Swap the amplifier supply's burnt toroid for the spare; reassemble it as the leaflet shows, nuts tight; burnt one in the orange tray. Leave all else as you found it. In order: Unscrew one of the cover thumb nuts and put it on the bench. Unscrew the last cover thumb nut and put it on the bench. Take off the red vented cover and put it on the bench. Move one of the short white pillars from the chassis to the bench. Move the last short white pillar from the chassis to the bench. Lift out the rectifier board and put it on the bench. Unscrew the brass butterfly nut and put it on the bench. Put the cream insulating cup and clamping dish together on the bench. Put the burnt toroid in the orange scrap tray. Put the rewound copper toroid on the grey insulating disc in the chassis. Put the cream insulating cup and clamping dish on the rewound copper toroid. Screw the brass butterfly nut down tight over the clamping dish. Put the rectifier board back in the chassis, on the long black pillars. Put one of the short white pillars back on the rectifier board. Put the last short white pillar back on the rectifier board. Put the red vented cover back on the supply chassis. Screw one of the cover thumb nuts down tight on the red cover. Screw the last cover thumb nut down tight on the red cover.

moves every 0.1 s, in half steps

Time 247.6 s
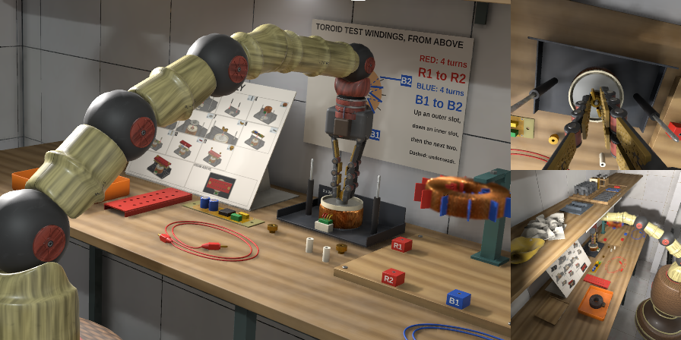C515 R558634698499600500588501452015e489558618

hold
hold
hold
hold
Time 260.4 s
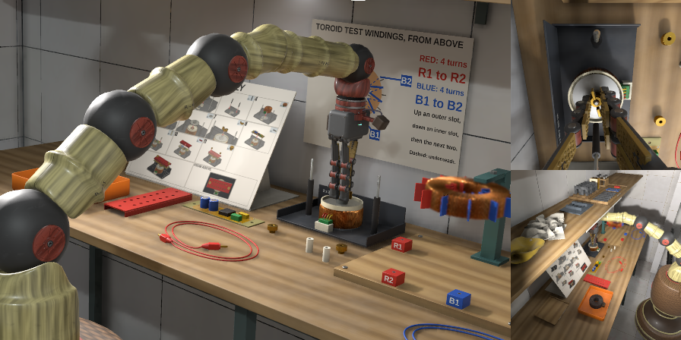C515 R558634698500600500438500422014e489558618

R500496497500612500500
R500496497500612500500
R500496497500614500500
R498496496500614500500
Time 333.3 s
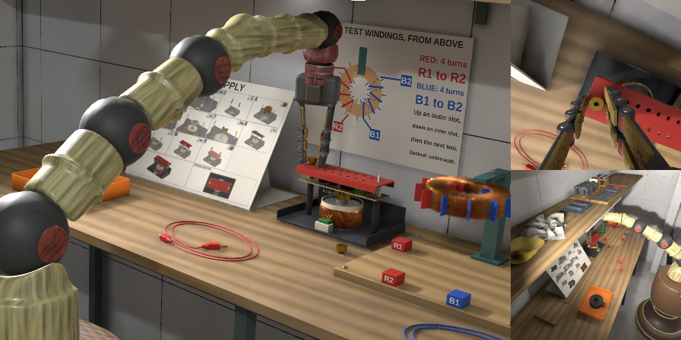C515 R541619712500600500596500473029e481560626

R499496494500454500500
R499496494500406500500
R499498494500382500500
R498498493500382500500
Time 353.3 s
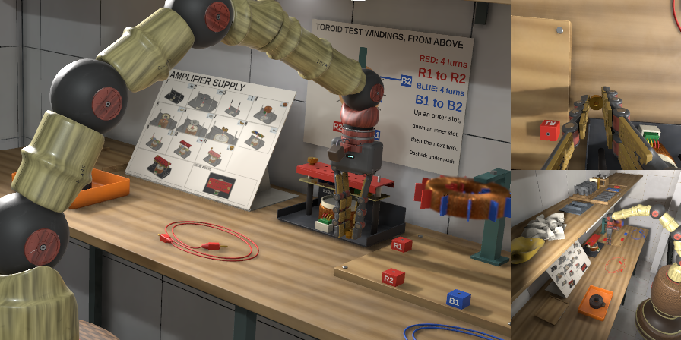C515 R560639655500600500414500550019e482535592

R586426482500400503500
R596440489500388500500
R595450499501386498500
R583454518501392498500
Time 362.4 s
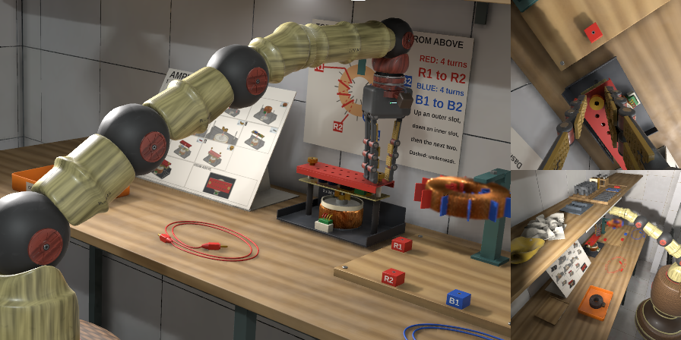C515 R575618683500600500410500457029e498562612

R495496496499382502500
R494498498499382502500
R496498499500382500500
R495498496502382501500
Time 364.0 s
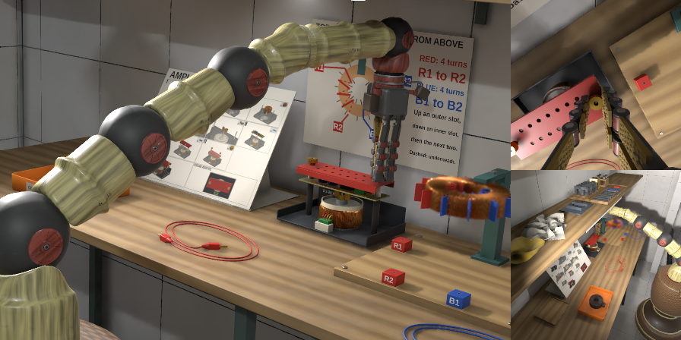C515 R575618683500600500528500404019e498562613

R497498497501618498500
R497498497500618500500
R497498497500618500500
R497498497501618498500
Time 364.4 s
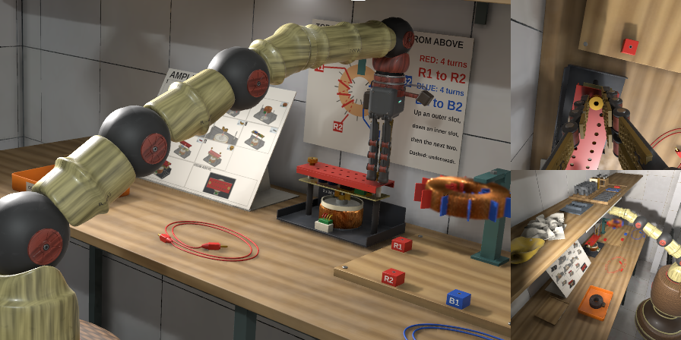C515 R575618683500600500447500415019e498563613

R497498497501618498500
R497498497500618500500
R497498497500618500500
R497498497501618498500
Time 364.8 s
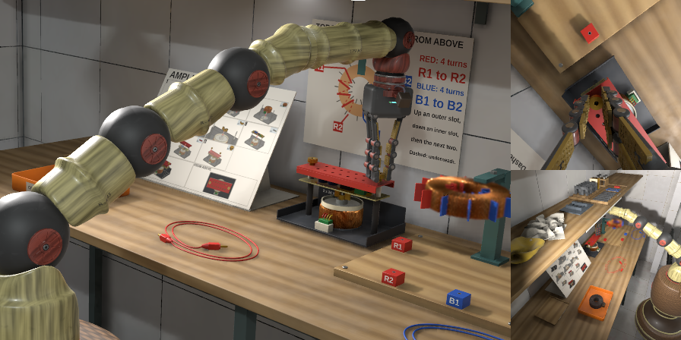C515 R575618683500600500402500482019e498563613

R497498497500618497500
R497498497500620497500
R497498497501620498500
R497498497501618498500
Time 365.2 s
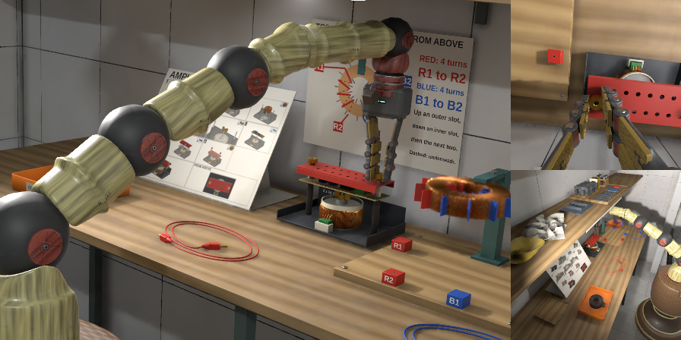C515 R575618683500600500421500561019e498562612

R497498497501618498500
R497498497501618498500
R497498497501618498500
R497498497500618500500
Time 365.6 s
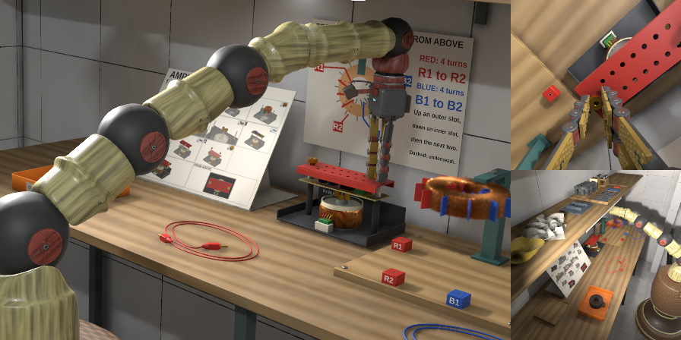C515 R575618683500600500492500600019e498562612

R497498497498618499500
R497498497500618497500
R497498497500620497500
R497498497501620498500
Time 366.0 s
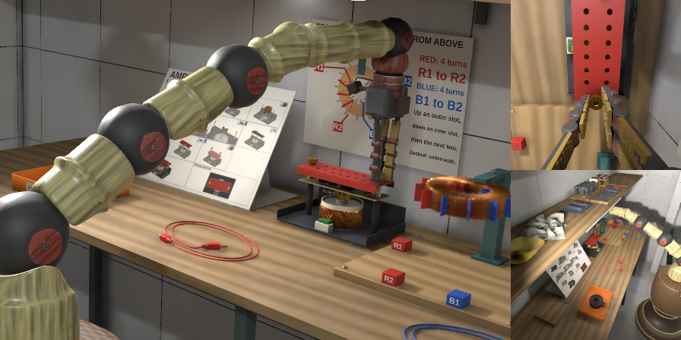C515 R575618683500600500569500572019e498562612

R497498497501618498500
R497498497501618498500
R497498497501618498500
R497498497500614497510
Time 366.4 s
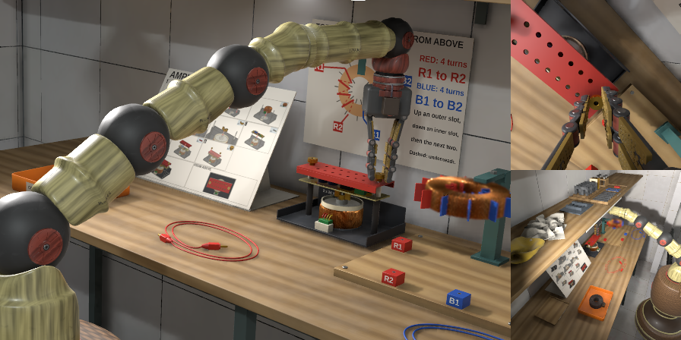C515 R575618683500600500600500497019e498562612

R497498497498588499500
R497498497500556500500
R497498497501526498500
hold
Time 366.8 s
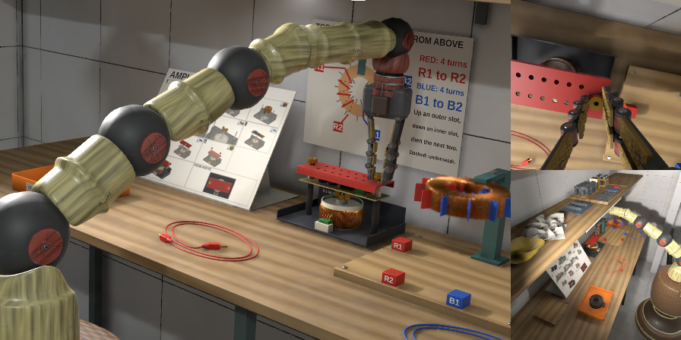C515 R575619683500600500589500454025e498562612

hold
R495496496500500500500
hold
hold
R498496496
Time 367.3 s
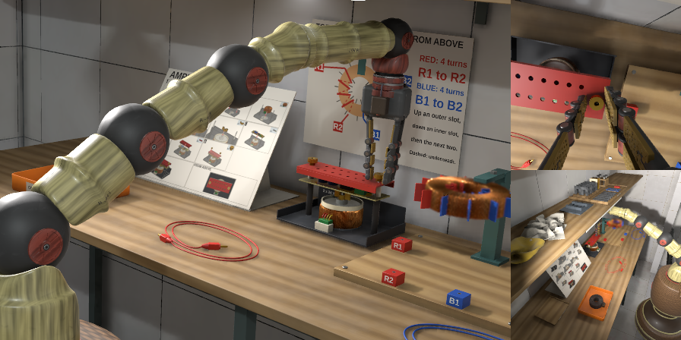C515 R575619684500600500588500453029e497562612

hold
hold
R495498496500454500500
R495498496500408500500
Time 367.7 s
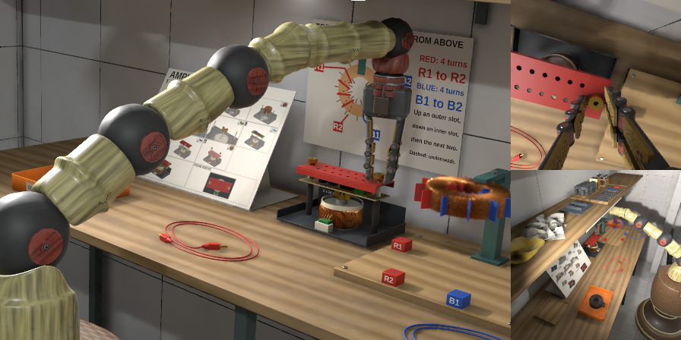C515 R575618683500600500596500472029e498562612

R495498496500384500500
R495496496500382500500
R497496495500380500500
R498496496500380500500
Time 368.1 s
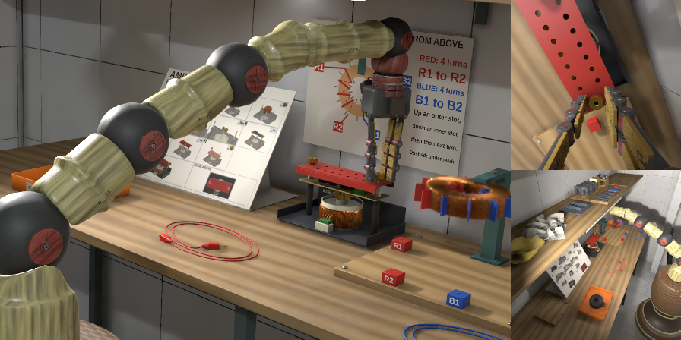C515 R575618683500600500590500543029e497561612

R498498496500382500500
R497498497499382502500
R497498495499382502500
R498498496500382500500
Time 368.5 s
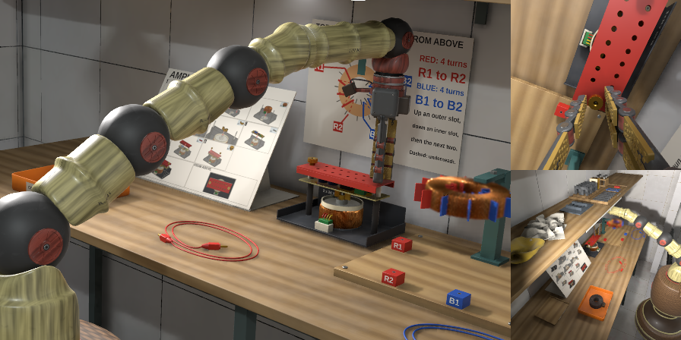C515 R575619683500600499518500598029e498562613

R498498496502382501500
R495496496500382500500
R497498497500382500500
R497496497500382500500
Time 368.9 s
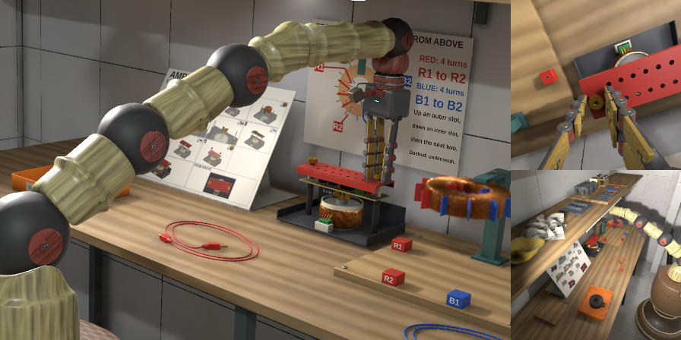C515 R575618683500600500439500579029e497561612

R498498496499382502500
R497498497500382500500
R497498497500382500500
R495496496500382500500
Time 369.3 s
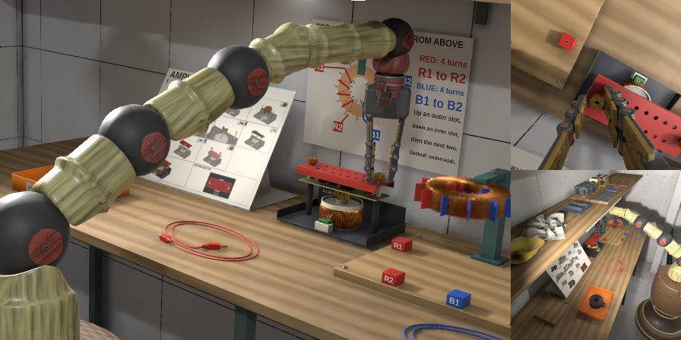C515 R575618683500600500400500508029e498562612

R495496496500382500500
R496498499500382500500
R496498499500380500500
R497498497500380500500
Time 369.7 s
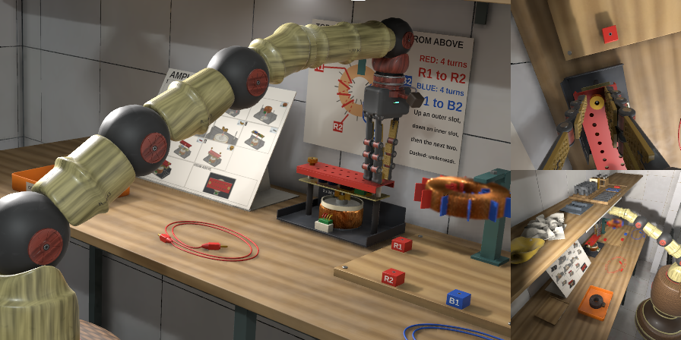C515 R575618684500600500428500431029e498562613

R495498496500382500500
R495496496500382500500
R495496496500382500500
R495496496500388500481
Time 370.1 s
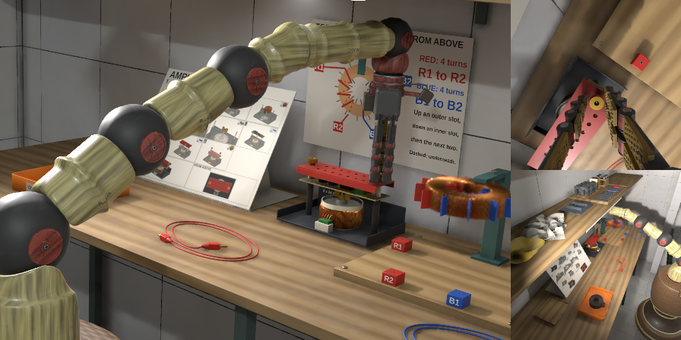C515 R575618684500600500503500400029e498562613

R495498496500414500500
R497498497500444500500
R497498497500472500500
hold
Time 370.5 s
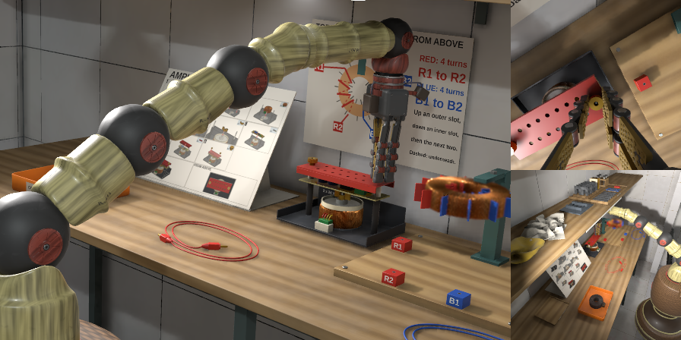C515 R575618683500600500538500407020e498562613

hold
hold
hold
hold
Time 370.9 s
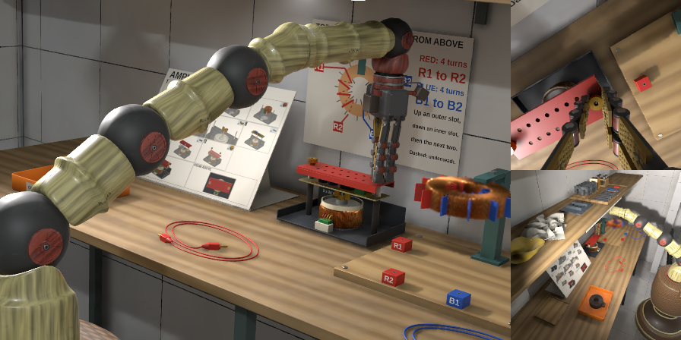C515 R575619683500600500537500407019e498562613

R497496497500546500500
R497496497500594500500
R497496497501618498500
R497496497501620498500
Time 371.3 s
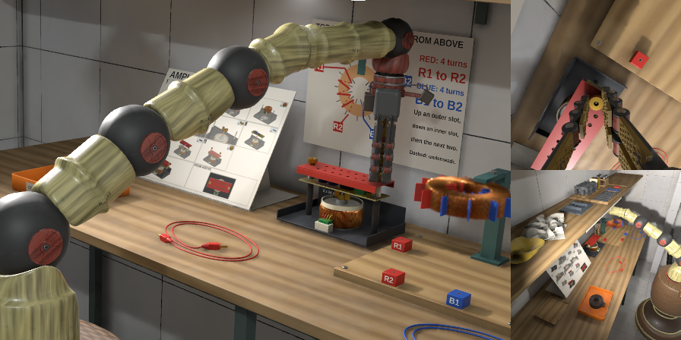C515 R575619683500600500477500403019e498562613

R497496497501620498500
R497496497500618500500
R497496497501618498500
R497496497501620498500
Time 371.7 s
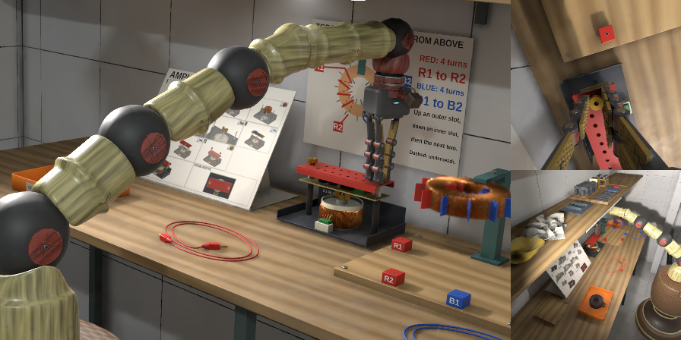C515 R575619683500600500418500443019e498562613

R497496497501620498500
R497496497501618498500
R497496497501618498500
R497496497501618498500
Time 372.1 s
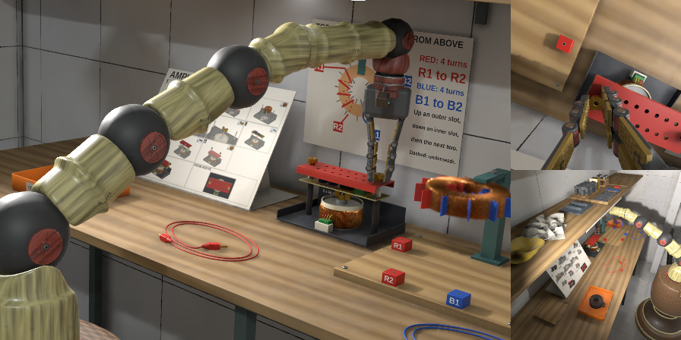C515 R575619683500600500406500534019e498562612

R497496497500618497500
R497496497498618499500
R497496497500618500500
R497496497501618498500
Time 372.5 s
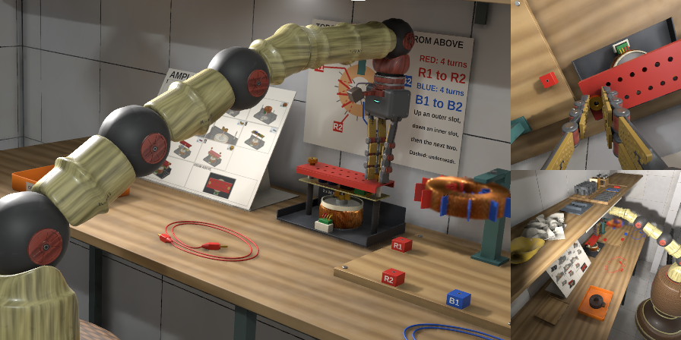C515 R575619683499600500462500592019e498563613

R497496497500620497500
R497496497500620497500
R497496497500618497500
R497496497500618497500
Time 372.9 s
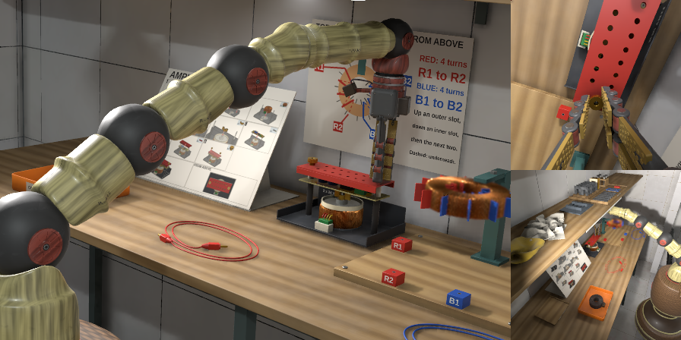C515 R575619683500600500543500590019e498562612

R497496497501618498500
R497496497501618498500
R497496497501618498500
R497496497500618497500
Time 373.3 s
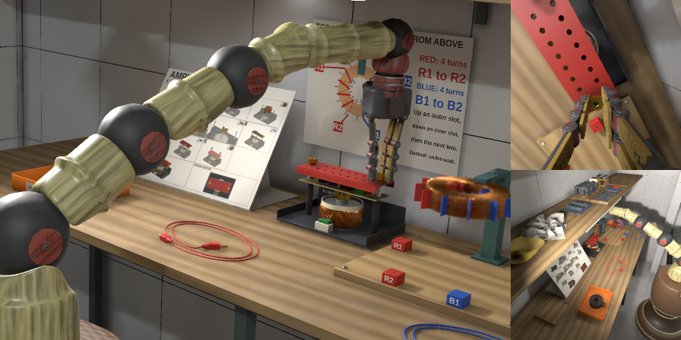C515 R575619683500600500596500528019e498562612

R497496497500618497500
R497496497500614497510
R497496497501588498500
R497496497501556498500
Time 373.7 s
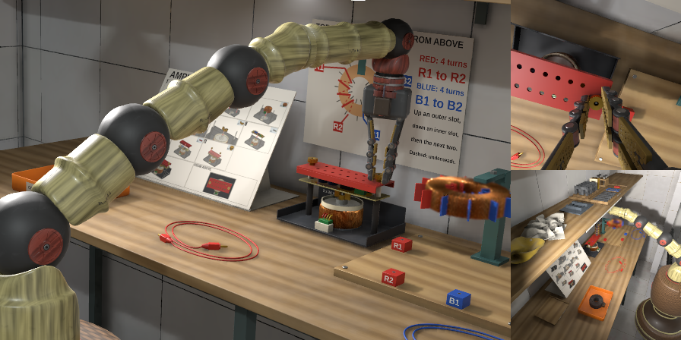C515 R575619683500600500592500460019e498562612

R497496497498528499500
hold
hold
hold
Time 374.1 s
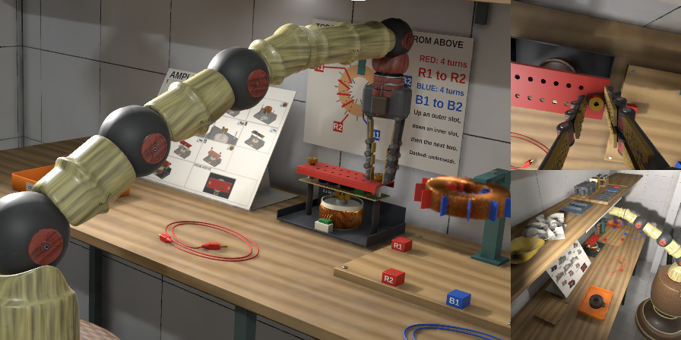C515 R575619684500600499588500453029e498563613

hold
hold
hold
R497498495502454501500
R497498495502406501500
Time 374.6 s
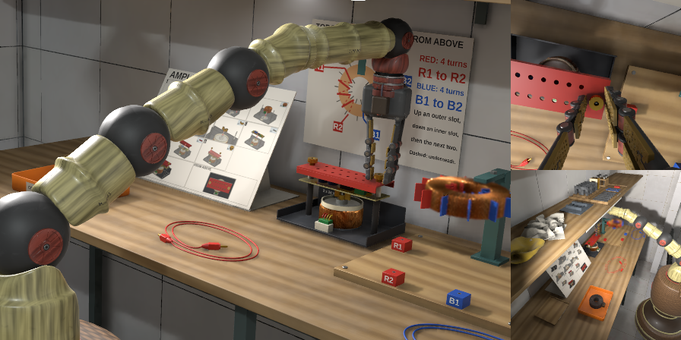C515 R575619684500600499593500462029e498562613

R497498495500382500500
R495498496500382500500
R497496497500382500500
R498496496502382501500
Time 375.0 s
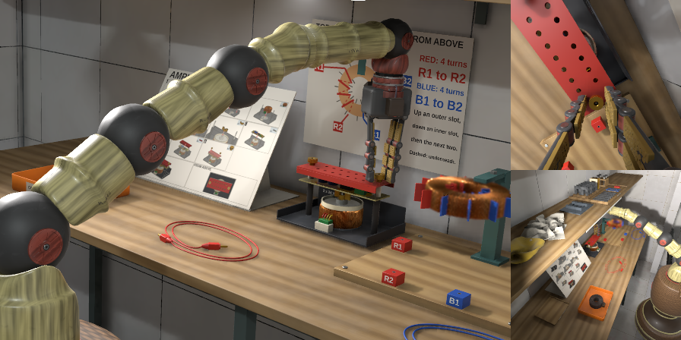C515 R575619683500600499590500543029e498562613

R497496495502382501500
R497498495500382500500
R497496497500382500500
R497498497500382500500
